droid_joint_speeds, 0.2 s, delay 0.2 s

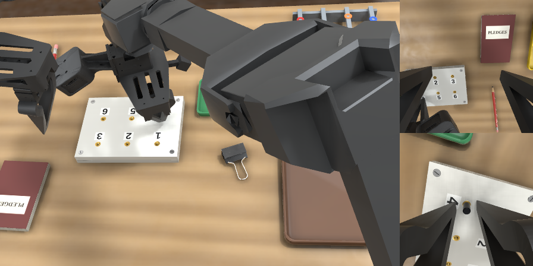R joints 45 34 78 0 69 -71, 411 -122 32, -1 0 -100, -90 -43 1, 20. L joints 65 39 42 0 100 64, 284 -11 170, 0 0 -100, 2 100 0, 66. Camera -2 -323 592, 55 19 -81, 18 -98 -11

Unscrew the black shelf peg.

[0.00, 0.00, 0.00, -0.01, -0.01, 2.22, 0.70, 0.00, 0.00, 0.00, 0.00, 0.00, 0.00, 0.00]
